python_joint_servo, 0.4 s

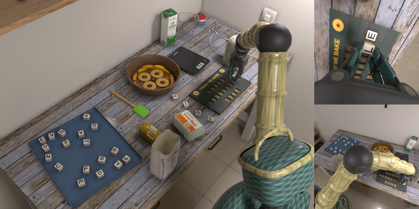R joints 159 26 -58 98 7 -50 34, 418 -830 69, 0 0 -100, -98 17 0, 27. Torso joints 481. Base. Camera 147 506 1217, 33 -59 -74, -85 -52 4
arm.servo_j([2.772, 0.455, -1.006, 1.708, 0.116, -0.866, 0.601])
arm.gripper.move(0.027)
torso.move(0.481)
base.move(0.000, 0.000, 0.000)

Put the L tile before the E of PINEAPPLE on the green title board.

arm.servo_j([2.760, 0.469, -0.999, 1.719, 0.119, -0.838, 0.600])
arm.gripper.move(0.000)
